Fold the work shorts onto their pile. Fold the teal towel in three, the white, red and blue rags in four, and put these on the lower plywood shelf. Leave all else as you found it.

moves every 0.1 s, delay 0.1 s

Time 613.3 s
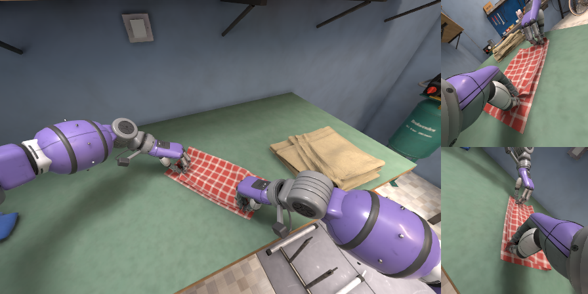C542 R522621319493599508430489571000t515542623i521555626m504556625r487550622e602580254 L468622355518598504403518484000t516456623i521442626m504441626r487448621e405556290 E508542

L500501500
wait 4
Lt500492497i500509497m500505498
L499500501t500493498i500508498
L499500501499500500500t500494498i499507498m500504498
L499500502t499499499i499505498m500503498r500498500
L498500502t499507501i500501499m500501499r500494500
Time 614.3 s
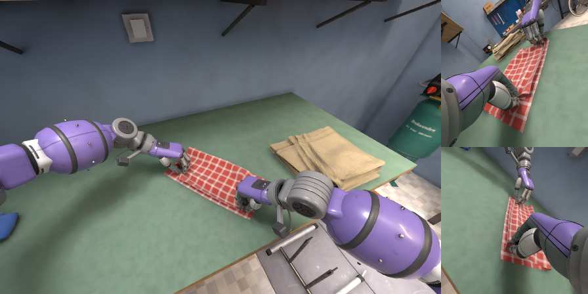C542 R522621319493599508430489571000t515542623i521556626m504556625r487550622e602580254 L468622355518598503403518483000t516456623i521442626m504441626r487447621e405556290 E508542

Lt499509502i500499500m500500499r500493500
L497500501t499511502i500497500m500497500r500493500
L497500502500500501500
L497501502499500501500t499509500i500496499m500496500r500496500
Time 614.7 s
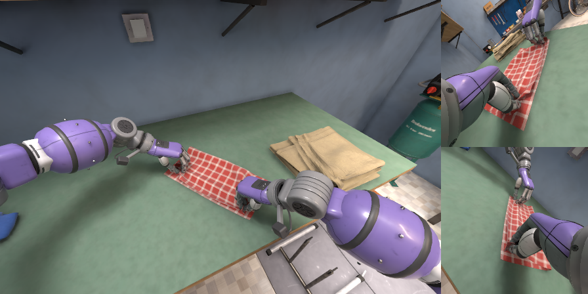C542 R522621319493599508430489571000t515542623i521555626m504556625r487550622e602580254 L467622356517598503403518483010t515465624i521440625m504440625r487439621e405556291 E508542

L498501502t500508500i500497500
L497501502t500510500i500496500m500496500r500496500
L497501502
L497501502t499510500i500496500m500496500r500496500
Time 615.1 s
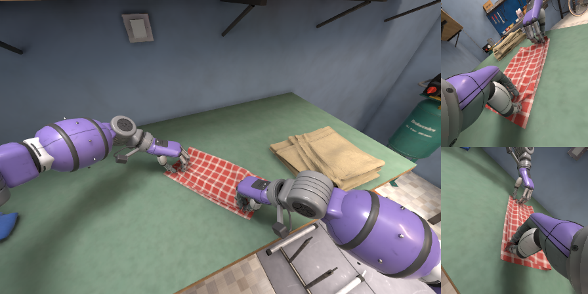C542 R522621319493599508430489571000t515542623i521555626m504556625r487550622e602580254 L466622357517599502403517483021t516471624i521436625m504436625r487435621e406556291 E508542

L497501503
L497501503t498510501i500496500m500496500r500497500
L497501502
L497501502t498508501i500497500m500497500r500497500
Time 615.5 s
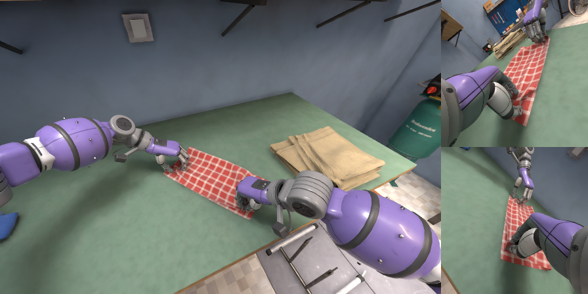C542 R521621319493599508430489571000t515542623i521555626m504556625r487550622e602580254 L465622358517599502403517483030t516477624i521432625m504432625r487432621e407556291 E508542

L496501502
L497501502t498508501i500498500m500498500r500497500
L497501502
Li500499500
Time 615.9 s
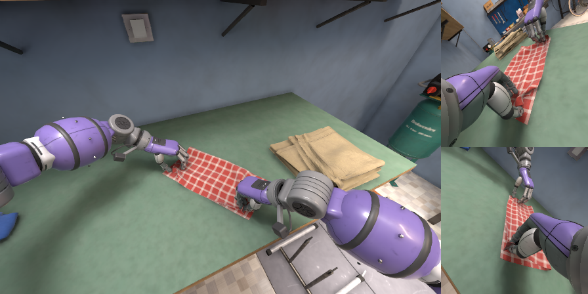C542 R521621319493599508430489571000t515542623i521555626m504556625r487550622e602580254 L464622358517599502403517483035t516479624i521429625m504429625r487428621e407556292 E508542

L498502501
hold
Lt497505500
hold
L499501500500500502500t497505501
L499499501500501504500
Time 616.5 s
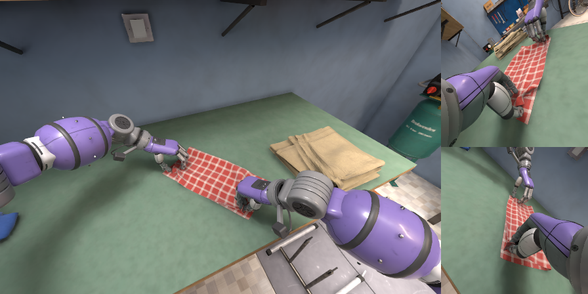C542 R521621319493599508430489571000t515542623i521555626m504556625r487550622e602580254 L464622358516599502403516483035t515479624i521429625m504429625r487428621e407556292 E508542

L500498501499502506500
L502497500499502508500t499501500
L503496499499502510500t501496499
L504497498499503510500t502495499
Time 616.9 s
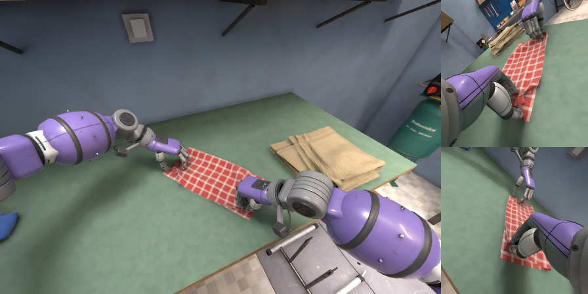C542 R522621319493599508430489571000t515542623i521555626m504556625r487550622e602580254 L463621358505600501401505486038t513482625i521429625m504429625r487428621e408553294 E508542

L505498496499503510500
L507499494499503511500t501498500
L507499494499502510500
L507500494499502508500
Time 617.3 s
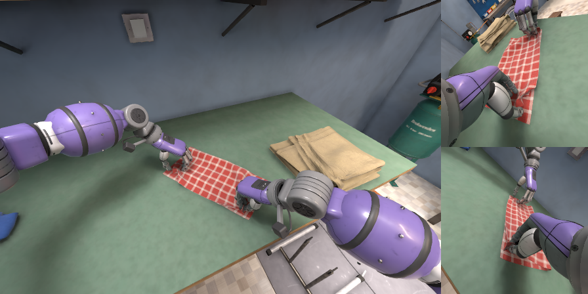C542 R522621319493599508430489571000t515542623i521555626m504556625r487550622e602580254 L465620356491600500401491490035t515478624i521429625m504429625r487428621e410550296 E508542

L505502495499502506500
L503503497
L501504498
hold
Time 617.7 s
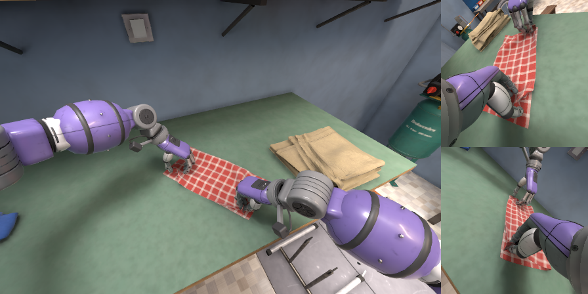C542 R522621319493599508430489571000t515542623i521555626m504556625r487550622e602580254 L467621355484599499402484492034t515478624i521429625m504429625r487428621e412548297 E508542

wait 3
L499501500
hold
L500501500
hold
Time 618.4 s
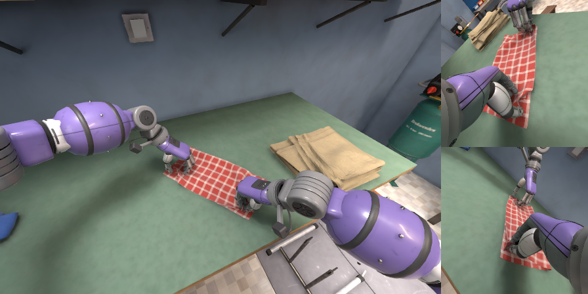C542 R522621319493599508430489571000t515542623i521555626m504556625r487550622e602580254 L466622355484599499402484491034t515478624i521429625m504429625r487428621e412549297 E508542

L500501500
hold
L500501500
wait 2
R499500501 L499501501
R499500502 L499501502
R498500503 L498501503i500499501
R498500503 L498501504
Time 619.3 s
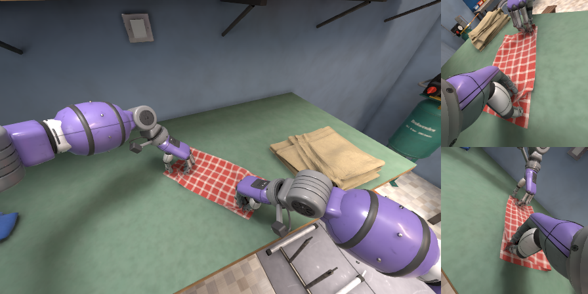C542 R521621320493599508430489571000t515542623i521555626m504556625r487550622e601580254 L466622355485599499402484491034t515478624i521429625m504429625r487428621e412549298 E508542

R498500503 L498501504
R498500503 L498502505
R497500504 L498502505i499499500
R497500504 L498502505
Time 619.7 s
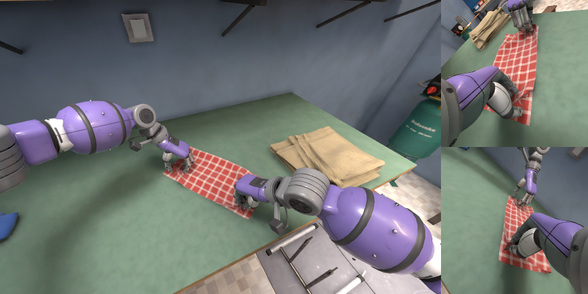C542 R520621321493599508430489571000t515542623i521555626m504555625r487550622e600581256 L465622357485599499402485492034t515478624i521429626m504429625r487428621e413549298 E508542

R497500504 L498502505
R497499503 L497502505
R498499503 L497502505
R498500503 L498502505
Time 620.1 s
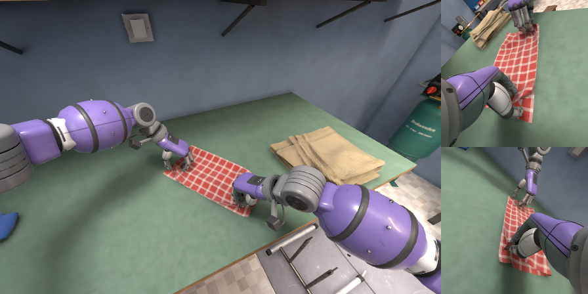C542 R519620322493599508430489571000t515542623i521555626m504555625r487550622e599581257 L465622358485599499402485492035t515478624i521429626m504429625r487428621e414550299 E508542

R498500503 L498502504i500499500
R499500503 L498502503
R499500502 L499502502
hold
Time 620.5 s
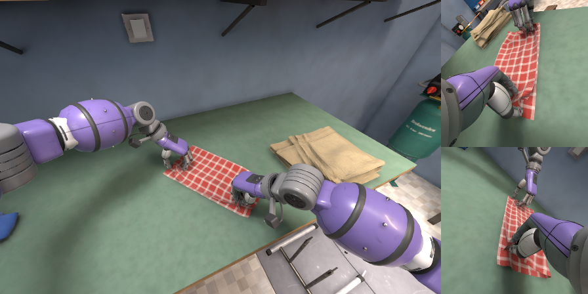C542 R519620323493599508430489571000t515542623i521555626m504555625r487550622e598581258 L464622360485599499402485492035t515478624i521428626m504429625r487428621e415550299 E508542

hold
Li499500500
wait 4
L500503501
hold
Li500500499
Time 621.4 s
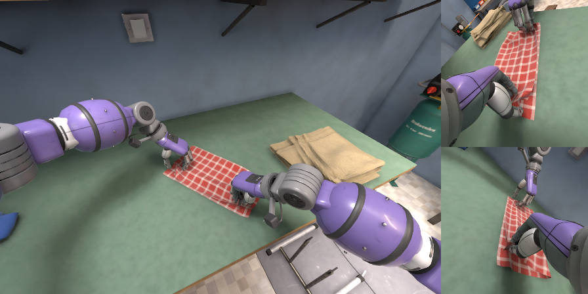C542 R518620323493599508430489571000t515542623i521555626m504555625r487550622e598581258 L464622360485599499402485492034t515478624i521429625m504429625r487428621e416550299 E508542

Li500499500
hold
Li500500501
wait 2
R500500500500499500500t501509497i500492497m500497499
R501500500t501506498i500494498m500498500
R501501500500498500500t501505498i500495498 Li500499500
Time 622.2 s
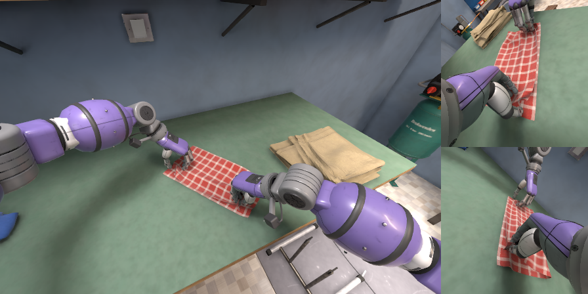C542 R518620323493599508430489570000t515542623i521555626m504555625r487550622e598581258 L464622360485599499402485492034t515478624i521429625m504429625r487428621e416550299 E508542

R501501499500498500500t500504499m500499500
R502501499500498500500t500503499
R502501498500498500500t500502499i499496499 Li500499501
R503501498500498500500
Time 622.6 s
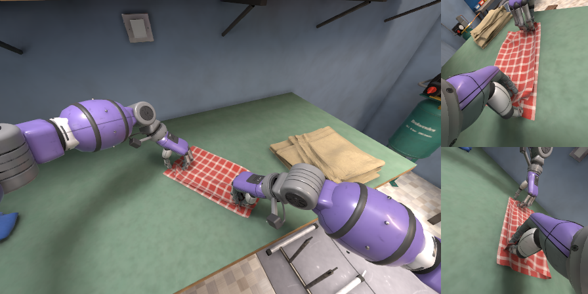C542 R519620323492599508428489568000t515541624i521555625m504555625r487550622e599580257 L464622360485599499402485492034t515478624i521429625m504429625r487428621e416550299 E508542

R502501498499498500500i499497499
R502501498499498500500t500502500i500497499 L499503500
R502501499500498500500 Li499498500
R503501498500498500500
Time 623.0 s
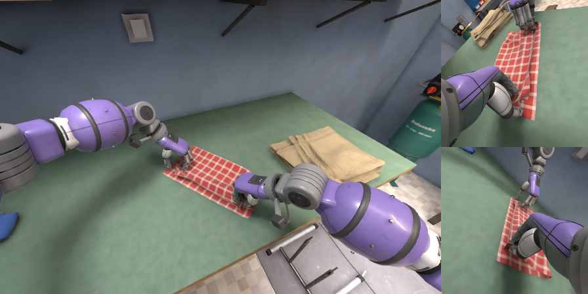C542 R520621322492599507426489566000t515540624i521555626m504555625r487550622e600579257 L464622360485599499402485492034t515478624i521429626m504429625r487428621e416550299 E508542

R503501498500498500500
R503501498500498500500r500499500
R503501497499498500500
R504501497499498500500
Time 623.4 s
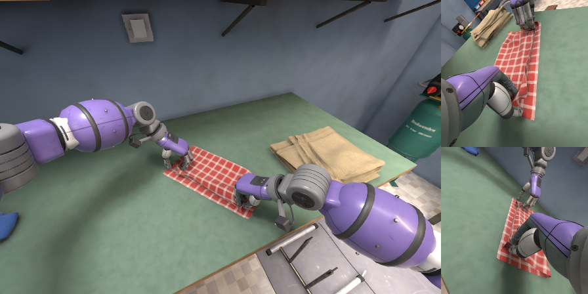C542 R521621321492599507424489564000t515540624i521556626m504555625r487550622e602578256 L464622360485599499402485492034t515478624i521429625m504429625r487428621e415550299 E508542

R504501497500498500500
R504501496500498500500
R504500496500498500500
R505500496500498500500
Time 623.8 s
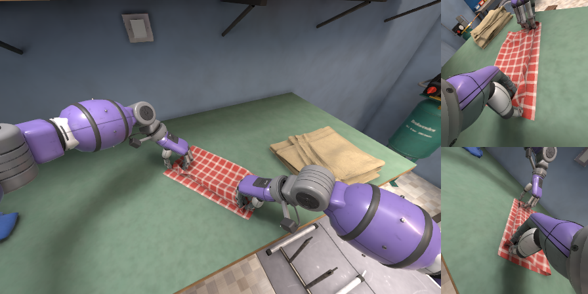C542 R523621319491599507422489562001t515541624i521558626m504554625r487549622e603578255 L464622360485599499401485492035t515478624i521428625m504429625r487428621e415550299 E508542

R506501496500498500500
R506501496499498500500
R506501496499498500500
R506501496500498500500
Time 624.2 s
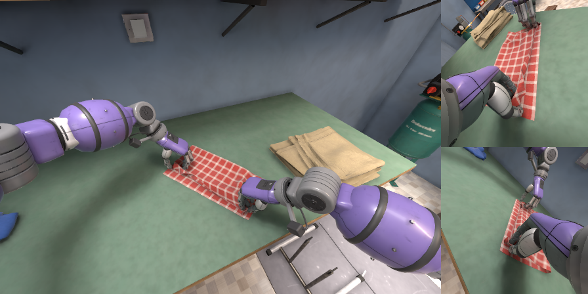C542 R524621318491599506420489559002t515541624i522561627m504554625r487549622e605576253 L464622360485599499401485492035t515478624i521428625m504429625r487428621e416550299 E508542

R506501495500498500500
Li500501500
R501500500
hold
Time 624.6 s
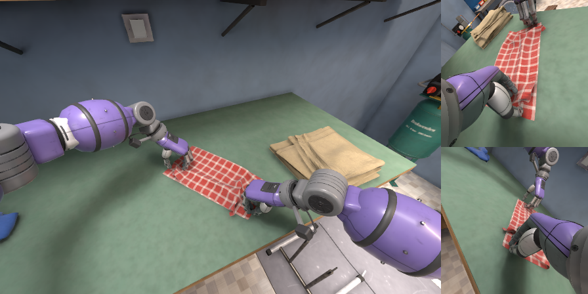C542 R526621316491599506419489558000t515542624i521553625m504554625r487549622e607576252 L464622360485599499402485492035t515478624i521428625m504429625r487428621e415550299 E508542

Rr500502500
hold
L500500500500500500500
hold
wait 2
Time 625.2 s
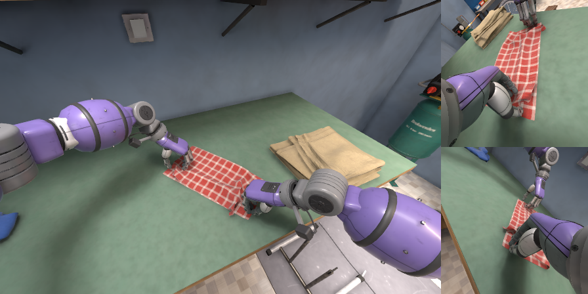C542 R526621316491599506419489558000t515542624i521553625m504554625r487551622e607576251 L464622360485599499401485492035t515478624i521428625m504429625r487428621e415550299 E508542

hold
R501489500i500499500 L500489500t500501500i500499500m500498500r500499500
R503478501t500499500i500501500m500501500r500502500 L500478500t500502500i500498500m500497500r500498500
R504476502t500493500i500506500m500506500r500508500 L500476501500498500500
R504481502500501500500t500495500i500503500m500503500r500506500 L501481500500496499500i500498500r500498500
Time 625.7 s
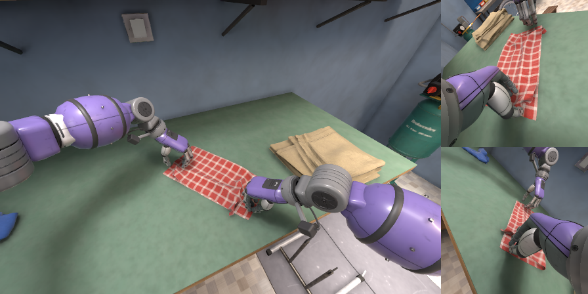C542 R527615316491599506419489558000t515541624i521554625m504555625r487552622e608573252 L464616360485599499402485491037t515479624i521427625m504427625r487427621e414547299 E508542

R505486503499502500500t500491500i500508500m500507500r500509500 L502486501500493499500t500501500
R506489503499503500500t500496500i500503500m500502500r500504500 L504489501500491498500t500501500i500499500m500499500
R508490504499503500500t500493500i500506500m500506500r500507500 L507491500500489498500i500499500r500499500
R509491505499503499500t500497500i500503500m500503500r500503500 L510491500500488498500t500502500i500499500m500499500r500499500
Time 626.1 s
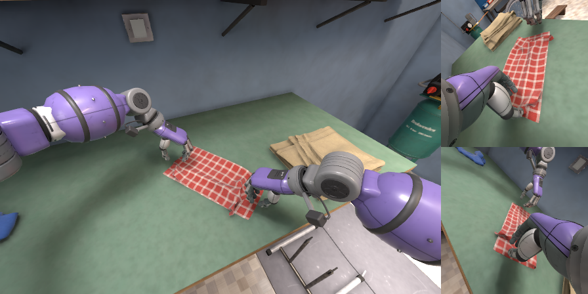C542 R529609317491599506421489560013t515533624i521561625m504561625r487561622e610570253 L466610360487599497403487480040t515480624i521426625m504426625r487425621e411545297 E508542

R510491507499504499500t500495500i500505500m500505500r500505500 L514491501500487498500i500499500r500499500e498492500
R511491508499504500500 L516492501500487498500i500499500m500498500r500499500e499491500
R513491509499504500500t500496500i500504500m500503500r500504500 L519493500500487498500i500499500r500499500
R513492510499504499500t500497500m500503500r500503500 L522493500500486498500t500502500i500498500r500498500
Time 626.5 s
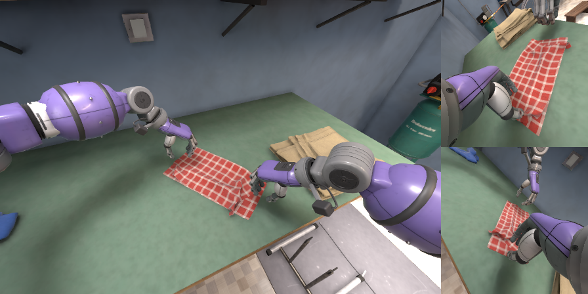C542 R533606320492600505424491564022t515529624i521565625m504566625r487566622e610568253 L471607360490599496407489464042t515482624i521425625m504425625r487424621e411542297 E508542

R514493510499504499500t500496500i500503500m500503500r500503500 L525493499500485497500
R514493511499504500500i500503500m500503500r500503500 L526493499501485497500i500498500m500499500r500498500
R515494512499505500500t501496500i500503500m500503500r500503500 L526495498500484498500
R515494513499505499500t501496500i500503500m500503500r500503500 L527495498500483498500t500502500i500498500m501498500r500498500
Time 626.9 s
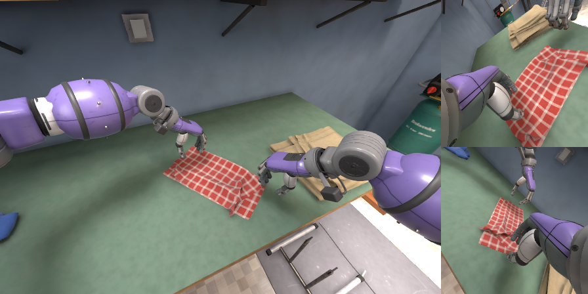C542 R540602325493600504428492569030t514524624i521570625m504570625r487570622e612566253 L483604360495600494418493443046t515483624i521423625m503423625r487422621e413539299 E508542

R515495513498505499500i500503500m500503500r500503500 L527496497500483497500i500499500e509491506
R513496512499504500500t500497500i500503500m500503500r500503500 L524496495500483497500i500498500m500498500
R512496511499505500500t500497500i500503500m500503500r500503500 L521495494500483497500i500499500r500499500
R511496511499505499500t500497500i500503500m500503500r500503500 L519495493501483498500t501501500i500499500
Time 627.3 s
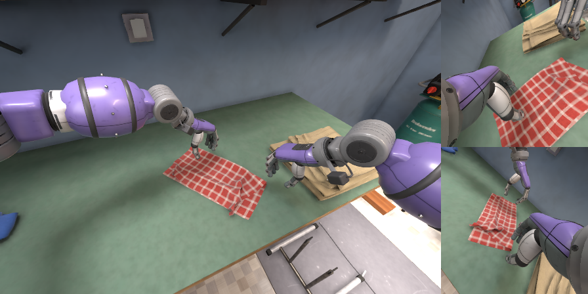C542 R546600329493600502433494574037t515521624i521573625m504573625r487573622e612564254 L493602358500600494432495426049t514485624i521421625m504421625r487421621e416537301 E508542

R509497511499506499500 L518496492501483498500
R508498511499506500500t500497500i500503500m500502500r500502500 L516497491501484498500t500502500i500499500m500499500r500499500
R507498511499506500500i500502500 L516497490501483498500t500501500
R506498511500506500500i500502500m500502500r500502500 L516497489501484499500t500501500i500499500r500499500
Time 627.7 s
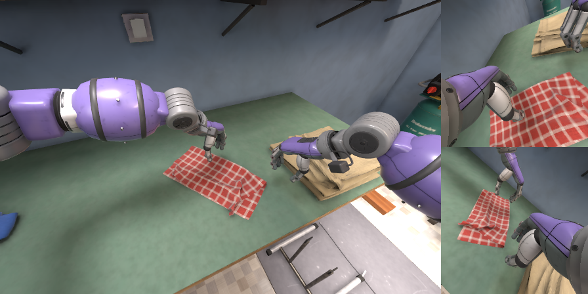C542 R550599334494600501440496580044t515517624i521577625m504576625r487577622e611563256 L501600354504600496455498411051t515486624i521420625m504420625r487420621e421537304 E508542

R506498511500506500500 L515497489500484499500e513498506
R506498511499505500500t500498500i500502500m500502500r500503500 L514497488500485499500t500501500i500499500m500499500r500499500
R505498511499505500500 L514497488501486499500
R504498511500505499500t500497500i500502500m500502500 L513498488501487499500t500501500
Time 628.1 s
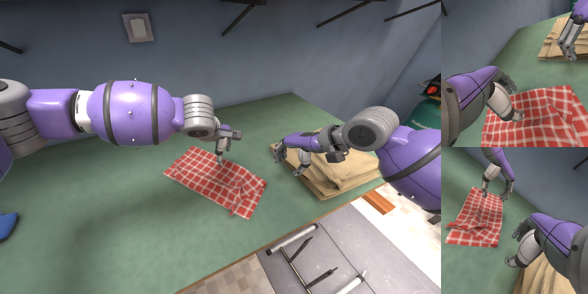C542 R553598339494600500447497585048t515516624i521578625m504578625r487579622e610563259 L508598349507600498476500403053t515487624i521419625m504419625r487419621e427537306 E508542

R503499510500505499500 L512498488501487499500
R503499510499504500500i500502500m500502500r500501500 L511498488500487499500t500501500i500499500m500499500r500499500
R503499510499504500500 L510499489500488499500
R502499510500504500500t500499500m500502500r500502500 L510500488500489499500
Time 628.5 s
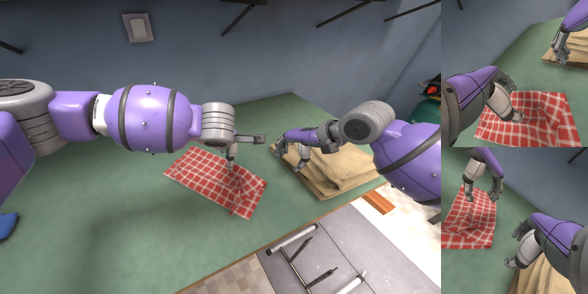C542 R554597344494600499453498588052t515513624i521580625m504580625r487580622e608563262 L513597344509600501496501400054t515488624i521419625m504418625r487418621e434538308 E508542

R502500509500504500500 L510500488501490499500
R502500508500504500500t500498500i500501500r500502500 L509499488501490500500t500501500e516499504
R501500508500504500500e497496505 L508499488500490500500e517499504
R501500508500503500500 L507500490500491499500e515502502
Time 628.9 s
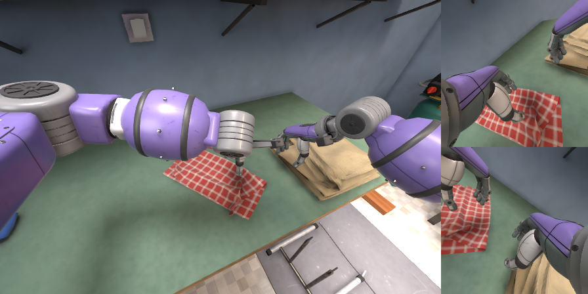C542 R555597347494600499458498591054t515512624i521581625m504582625r487582622e606562264 L517597339510599503511502401055t515488624i521418625m504418625r487418621e441538310 E508542

R501499505500502500500 L504501494e509501501
L502500498500498500500e504500501
R500500500
L500500500
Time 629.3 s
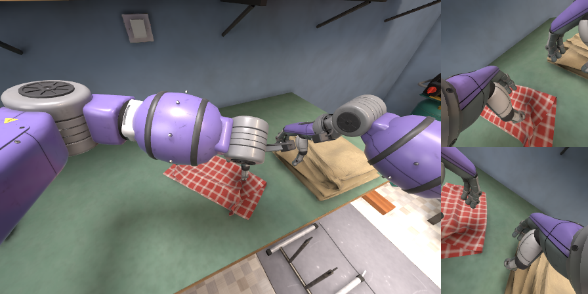C542 R555597349494600499460498592055t515511624i521582625m504582625r487583622e606562264 L518597337510599504518502402056t515489624i521418625m504418625r487418621e443539310 E508542

hold
hold
B500499502
B500496507
B501491514
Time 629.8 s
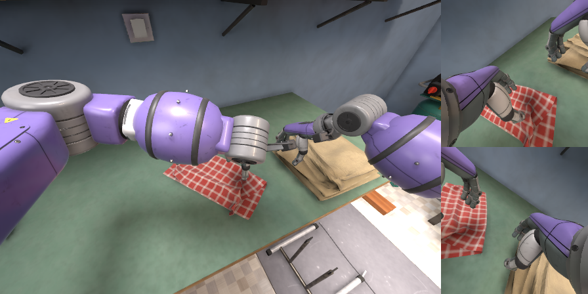C542 R556597349494600499460498592055t515511624i521582625m504582625r487583622e606562264 L518597337510599504518502402056t515489624i521418625m504418625r487418621e443539310 E508542

B502486522
B502482529
B502477537
B503473543
